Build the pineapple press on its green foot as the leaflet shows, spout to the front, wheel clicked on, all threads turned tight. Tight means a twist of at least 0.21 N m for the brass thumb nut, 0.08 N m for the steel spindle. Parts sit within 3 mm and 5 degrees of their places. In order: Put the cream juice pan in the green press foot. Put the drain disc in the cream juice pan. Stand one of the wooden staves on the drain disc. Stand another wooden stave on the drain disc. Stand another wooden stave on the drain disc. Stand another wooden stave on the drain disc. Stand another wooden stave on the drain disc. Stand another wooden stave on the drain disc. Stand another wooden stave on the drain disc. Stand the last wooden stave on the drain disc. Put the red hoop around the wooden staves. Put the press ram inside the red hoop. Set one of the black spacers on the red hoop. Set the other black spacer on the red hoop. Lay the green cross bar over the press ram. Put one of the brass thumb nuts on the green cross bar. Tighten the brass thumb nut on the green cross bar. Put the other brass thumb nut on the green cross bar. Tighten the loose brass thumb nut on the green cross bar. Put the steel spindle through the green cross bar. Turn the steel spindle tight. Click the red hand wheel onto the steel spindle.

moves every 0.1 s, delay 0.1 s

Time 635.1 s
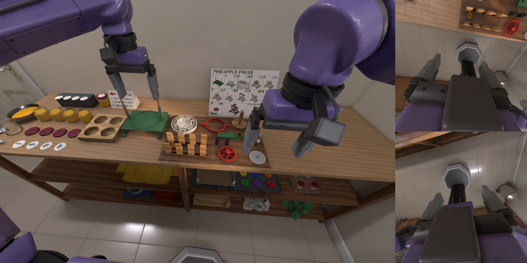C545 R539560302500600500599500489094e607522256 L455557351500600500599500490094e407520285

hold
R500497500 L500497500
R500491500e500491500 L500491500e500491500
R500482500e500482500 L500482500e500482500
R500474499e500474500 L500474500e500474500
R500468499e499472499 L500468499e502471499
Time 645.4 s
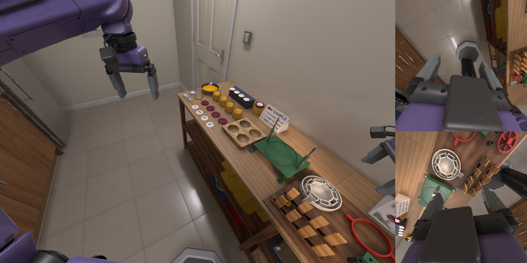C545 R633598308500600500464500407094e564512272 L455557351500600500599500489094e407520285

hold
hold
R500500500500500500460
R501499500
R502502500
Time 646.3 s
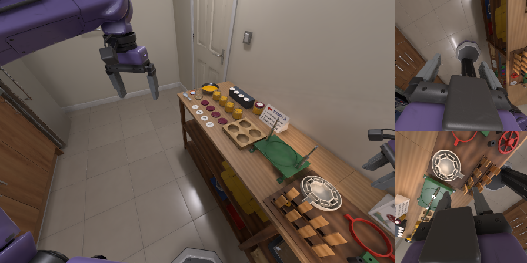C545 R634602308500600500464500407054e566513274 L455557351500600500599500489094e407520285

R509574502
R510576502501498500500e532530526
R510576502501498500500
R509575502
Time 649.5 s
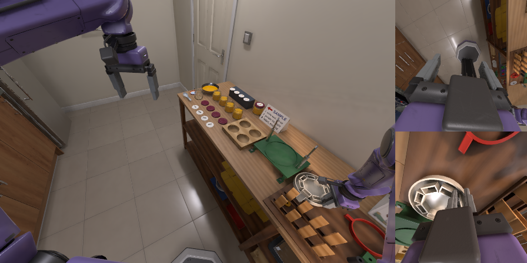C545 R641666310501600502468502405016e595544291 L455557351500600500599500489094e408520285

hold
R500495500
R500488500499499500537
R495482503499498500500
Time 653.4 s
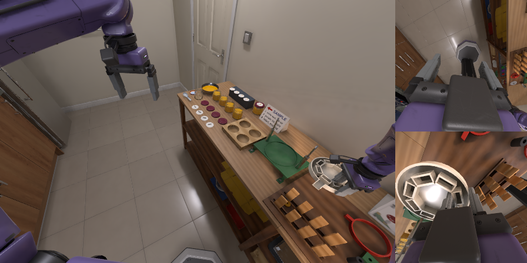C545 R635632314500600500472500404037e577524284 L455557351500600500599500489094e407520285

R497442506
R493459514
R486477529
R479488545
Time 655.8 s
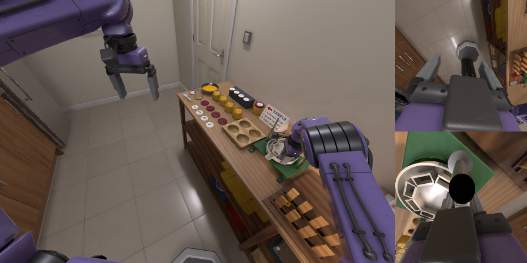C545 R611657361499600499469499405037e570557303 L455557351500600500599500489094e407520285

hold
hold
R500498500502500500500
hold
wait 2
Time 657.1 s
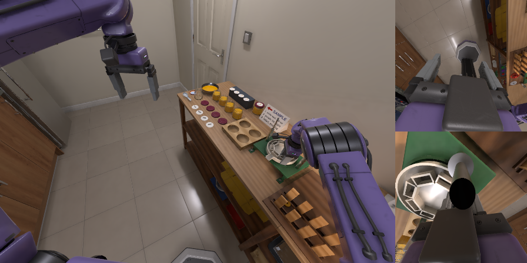C545 R611658361500600499469499405037e570558304 L455557351500600500599500489094e407520285

R500505500
hold
R500502500
hold
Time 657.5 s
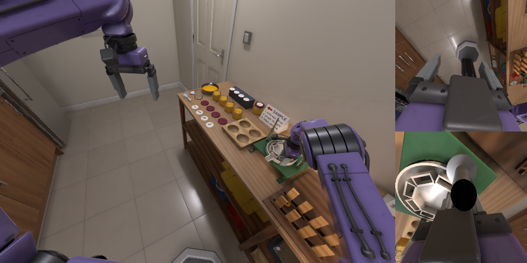C545 R611660361500600499469499405037e570559304 L455557351500600500599500489094e407520285

hold
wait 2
R500498499500501499500
hold
R500500499
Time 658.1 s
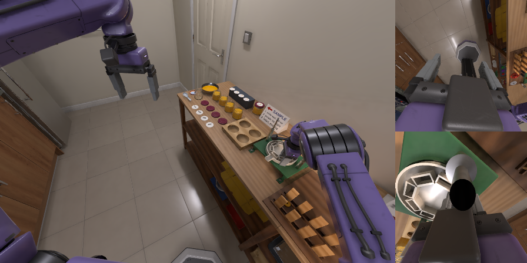C545 R611660361500600499468500405037e570559304 L455557351500600500599500489094e407520285

R500501500
hold
R500502500499500500510
hold
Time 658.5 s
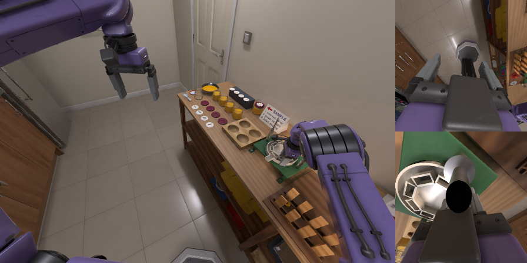C545 R611661361500600500468500405047e571559304 L455557351500600500599500489094e407520285

hold
hold
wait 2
R500490500
R500478500
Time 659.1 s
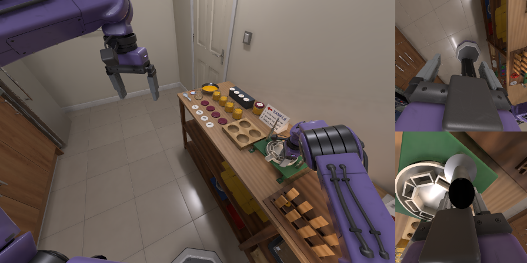C545 R611661361500600499468499405047e571560304 L455557351500600500599500489094e407520285

R500456500
R500439498500501500483
R501425496501505500500e488455486
R503422492500510500500
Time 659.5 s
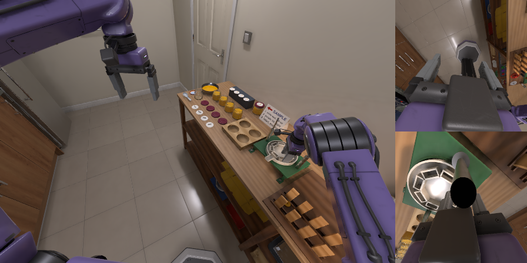C545 R611649361500600499468499405031e569551302 L455557351500600500599500489094e407520285

R505426487500517500500
R508432480499523500500
R513443470500525500500
R518454459500526500500
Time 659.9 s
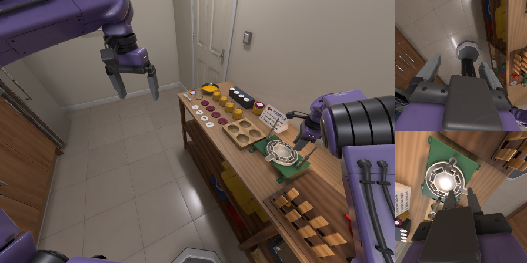C545 R613623357500600500452500412030e565536296 L455557351500600500599500489094e407520285

R523475447500525501500e493473479
R527494439499526501500
R528511436499526501500
R528519436499527500500
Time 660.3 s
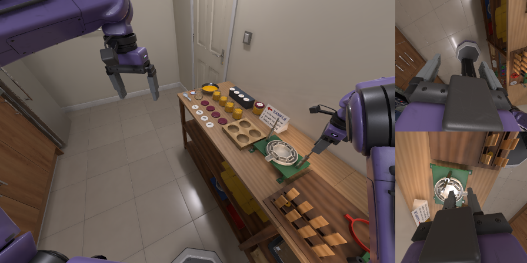C545 R620611341500600501428500431030e563526288 L455557351500600500599500489094e407520285

R527523435499529500500
R526525432500530500500e509496496
R524526429500531500500
R522527425500531500500
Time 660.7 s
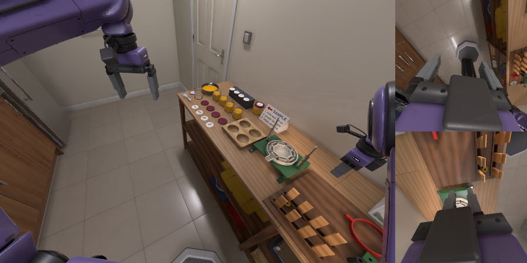C545 R629619318499600500409500459030e565522285 L455557351500600500599500489094e407520285

R519528424499531500500
R517528423499531500500
R516528423499531500500e529502496
R515528423499531499500e534504494
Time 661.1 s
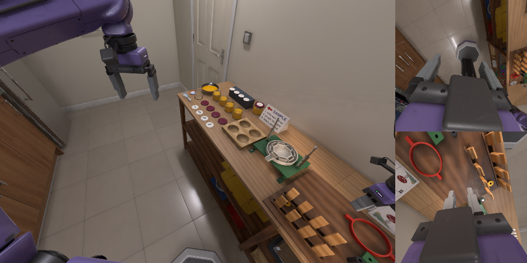C545 R637628292499600501400499495030e572521283 L455557351500600500599500489094e407520285

R513528423499531499500e539506491
R511528423499531499500e544507486
R508527422500531500500e547508482
R505527421500531500500
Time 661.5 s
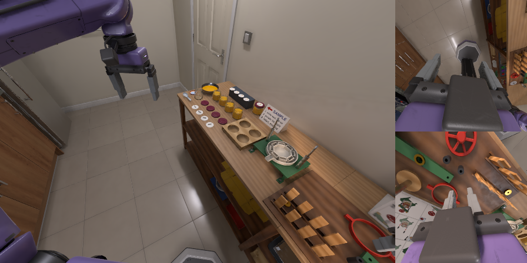C545 R642638265500600501406499533030e586523279 L455557351500600500599500489094e407520285

R502528421500531500500
R500528421499531500500
R499528422499532499500
R499528423499531499500e547523460
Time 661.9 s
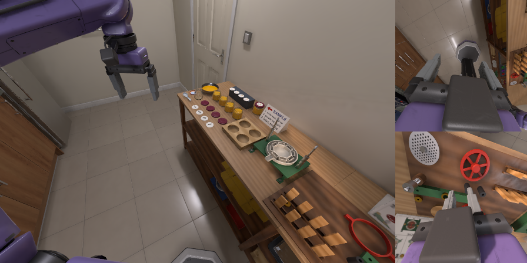C545 R643648238499600501424499565030e603526270 L455557351500600500599500489094e407520285

R499530431499527499500
R500531443499521500500
R500529463500513500500
R501524481
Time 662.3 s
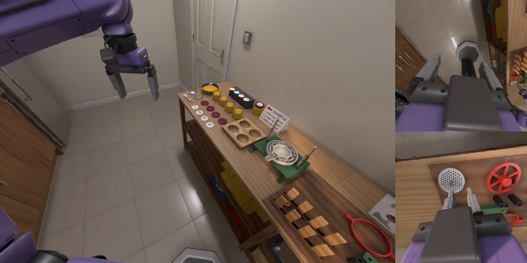C545 R642660212500600501453499588030e621537253 L455557351500600500599500489094e407520285

R501515493
hold
hold
hold
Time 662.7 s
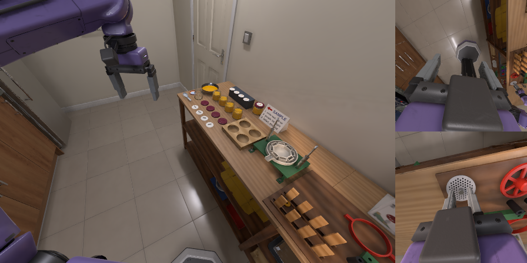C545 R642665208500600501455499589030e624540250 L455557351500600500599500489094e407520285

hold
R502506501499500500500
R504513501
R504518501
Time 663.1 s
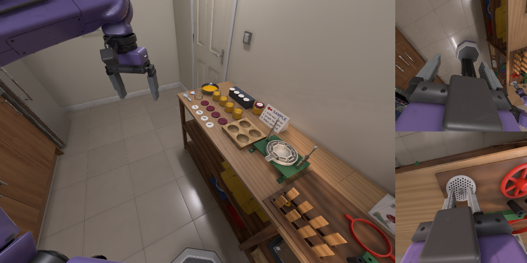C545 R642666208500600500455500589030e624540250 L455557351500600500599500489094e407520285

R503517500
R500511500
hold
R500501500
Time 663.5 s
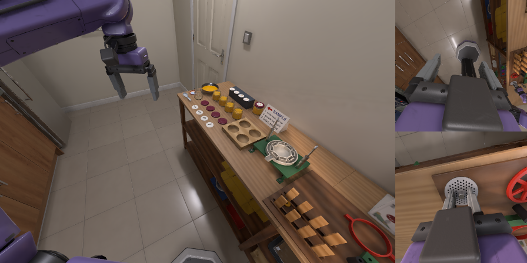C545 R643671208500600500455500589030e626544248 L455557351500600500599500489094e407520285

R500500500499500500470
hold
hold
hold
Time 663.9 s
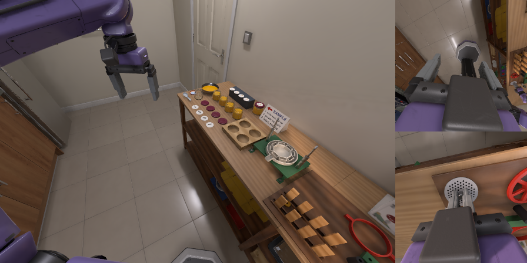C545 R643671208500600499455501589013e626544248 L455557351500600500599500489094e407520285

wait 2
R500491501
R500481502
R501462506500495499500
R502446512500489500500
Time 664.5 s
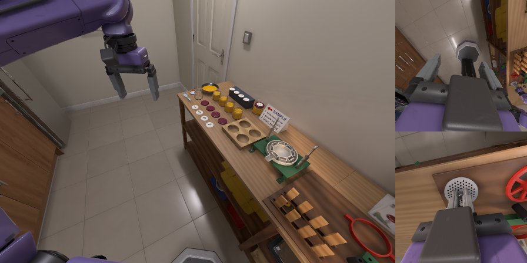C545 R643668209500600499455501589013e623540251 L455557351500600500599500489094e407520285

R504434520500481500500
R505431526500476500500e455465538
R505437526500475500500e456471534
R505446523500478501500
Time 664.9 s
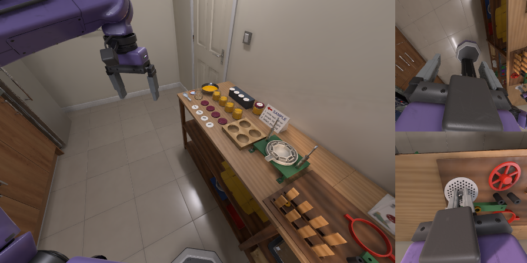C545 R645648215501600499439501579013e613530260 L455557351500600500599500489094e407520285

R504461517500483501500
R503474511500489501500
R501487506500494500500
hold
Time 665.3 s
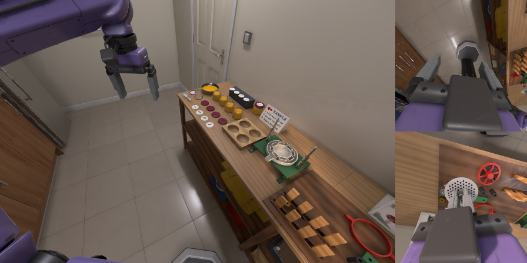C545 R646633221501600499423501564013e602524268 L455557351500600500599500489094e407520285

hold
hold
hold
B500500508
B500500522
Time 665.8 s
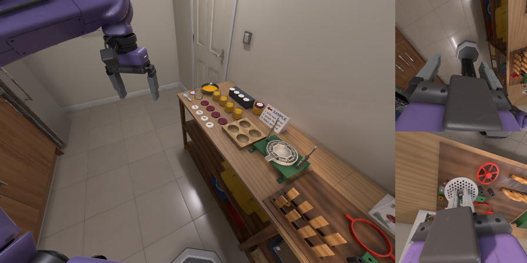C545 R646632222501600499422501562013e600523268 L455557351500600500599500489094e407520285

B500500539
R499499501 L497500500 B500500553
B500500564
R499499502 B500500572
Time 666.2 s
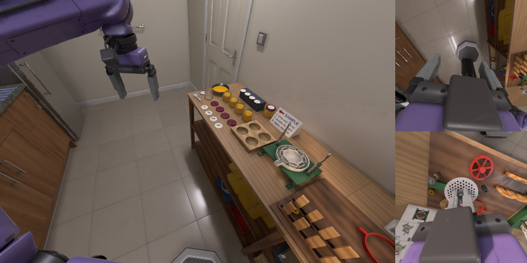C545 R646632222501600499422501562013e600523268 L455557351500600500599500490094e407520285

L498500499 B500500576
B500500576
B500500572
B500500564
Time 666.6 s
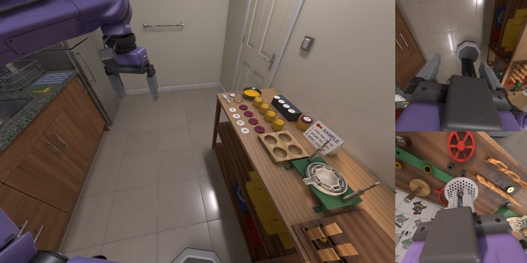C545 R646632222501600499422501562013e599523271 L454557351500600500599500489094e405520282

B500500554
L501500500 B500500540
R501500498 B500500525
L502500500 B501500509
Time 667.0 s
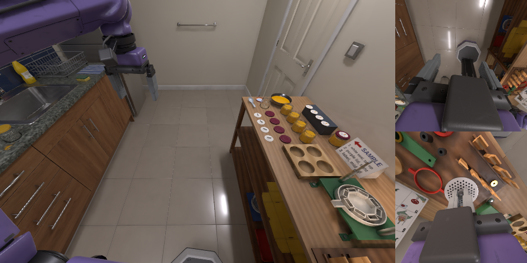C545 R646632222501600499422501562013e600523268 L454557351500600500599500489094e407520284

R501500498 L503499500 B505500501
B513500498
B523500499
B532500500
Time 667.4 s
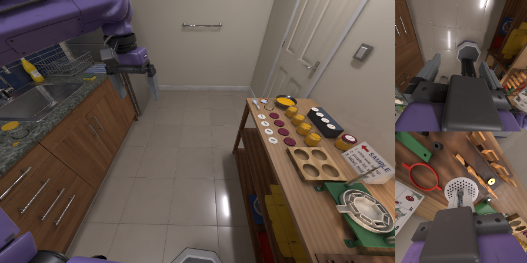C545 R646632223501600500422501562013e601523271 L455557352500600500599500489094e407520288

B539500501
B546500501
B553500500
B560500500
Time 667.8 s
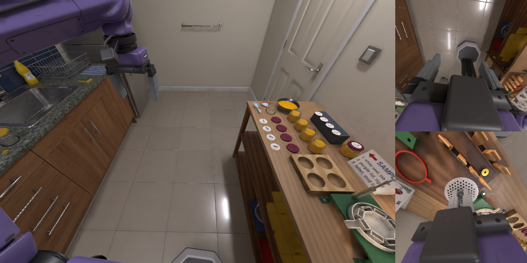C545 R646632222501600499422501562013e601523268 L455557351500600500599500489094e407520285

B565500500
B569500500
B571500500
B574500500
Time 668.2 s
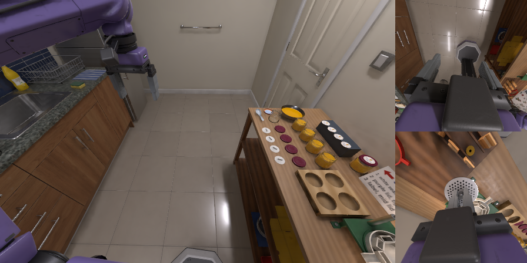C545 R646632222501600499422501562013e600523268 L455557351500600500599500489094e407520285

B575500500
B575500500
B574500500
B572500500
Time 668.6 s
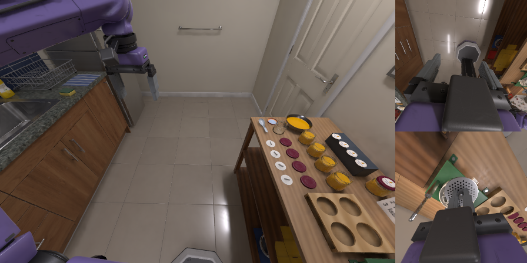C545 R646632222501600499422501562013e600523268 L455557351500600500599500489094e407520285

B569500500
B564500500
B559500500
B553500500
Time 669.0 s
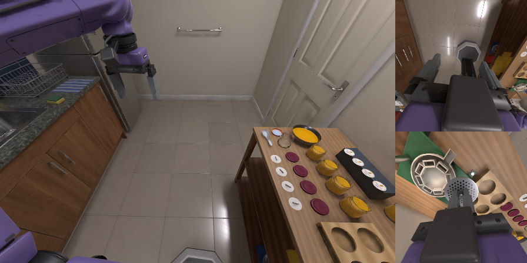C545 R646632222501600499422501562013e600523268 L455557351500600500599500489094e407520284

B547500500
B539500500
B531500500
B523500500
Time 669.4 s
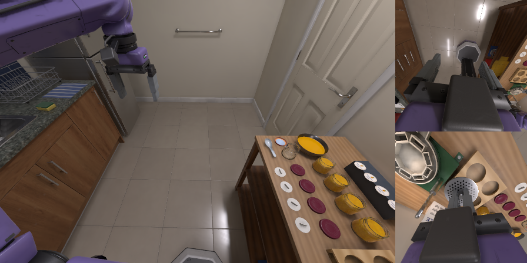C545 R646632222501600499422501562013e600523267 L455557351500600500599500489094e407520284

B514500500
B506500499
B501500492
B500500480
